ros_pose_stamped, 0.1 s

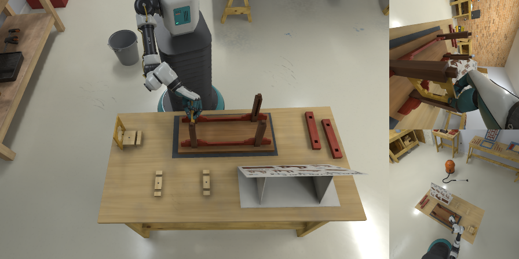R 671 -99 203, 68 -16 -72, 24 97 1, 3, tips 15 36 125, 24 54 127, 6 54 124, -9 40 59, -20 38 54. Base. Camera 1313 -198 1156, -51 8 -85, 25 97 -6
pose: {position: {x: 0.6713, y: -0.0993, z: 0.2030}, orientation: {x: 0.113, y: 0.919, z: -0.042, w: 0.375}}
gripper: {position: 0.0026}
thumb: {thumb_x: 0.0148, thumb_y: 0.0360, thumb_z: 0.1248}
index: {index_x: 0.0237, index_y: 0.0536, index_z: 0.1266}
middle: {middle_x: 0.0063, middle_y: 0.0536, middle_z: 0.1245}
ring: {ring_x: -0.0095, ring_y: 0.0401, ring_z: 0.0587}
little: {little_x: -0.0202, little_y: 0.0379, little_z: 0.0537}
base: {forward: 0.0000, left: 0.0000, turn_left: 0.000}

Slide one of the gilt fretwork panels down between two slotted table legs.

pose: {position: {x: 0.6720, y: -0.0994, z: 0.1994}, orientation: {x: 0.112, y: 0.920, z: -0.042, w: 0.374}}
gripper: {position: 0.0000}
thumb: {thumb_x: 0.0171, thumb_y: 0.0585, thumb_z: 0.1160}
index: {index_x: 0.0214, index_y: 0.0427, index_z: 0.1225}
middle: {middle_x: 0.0053, middle_y: 0.0460, middle_z: 0.1206}
ring: {ring_x: -0.0096, ring_y: 0.0403, ring_z: 0.0582}
little: {little_x: -0.0196, little_y: 0.0377, little_z: 0.0539}
base: {forward: 0.0000, left: -0.0001, turn_left: 0.000}
